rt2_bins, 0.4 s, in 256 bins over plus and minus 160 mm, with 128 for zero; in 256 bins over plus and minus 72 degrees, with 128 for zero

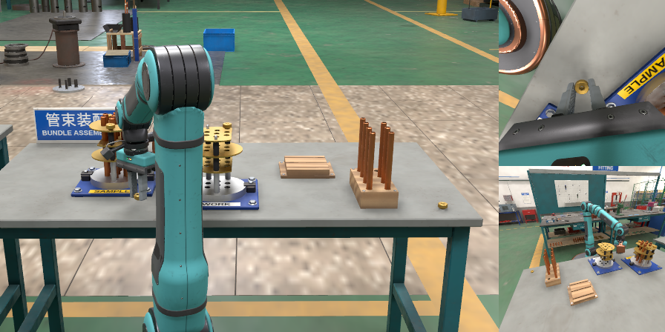R 492 -3 38, 0 0 -100, 85 53 0, 25. Base. Camera -1176 277 680, 89 -32 -32, -34 -94 0

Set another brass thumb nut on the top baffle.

0 147 99 190 128 128 153 255 128 128 128
